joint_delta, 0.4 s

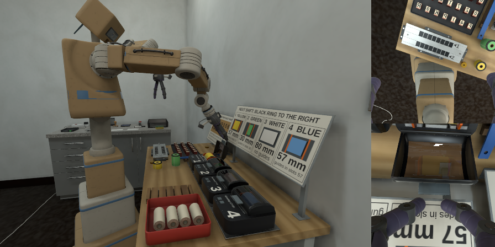R joints 87 43 -105 87 -58 -31 62, 539 -379 153, 50 -20 -84, 37 93 0, 18, tips 0 -17 146, 0 17 147. L joints 132 -13 -108 79 -70 45 -86, 347 -4 363, 0 0 -100, 0 -100 0, 126, tips 0 75 146, 0 -74 147. Torso joints 608. Base. Camera -91 -974 367, 54 83 -16, 84 -55 -1

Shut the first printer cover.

R488503507541471485541501t500499500i500501500 L500501501502500499501500 B500500500
